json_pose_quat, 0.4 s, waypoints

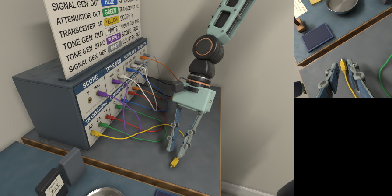R 396 147 59, 0 49 -87, 100 0 0, 23. Camera 235 477 440, 54 -67 -51, -79 -62 -3
{"arm": {"position": [0.396, 0.147, 0.059], "rotation": [0.180, -0.684, -0.684, -0.181], "gripper": 0.023}}

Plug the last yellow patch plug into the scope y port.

{"arm": {"position": [0.394, 0.149, 0.029], "rotation": [0.180, -0.681, -0.687, -0.180]}}
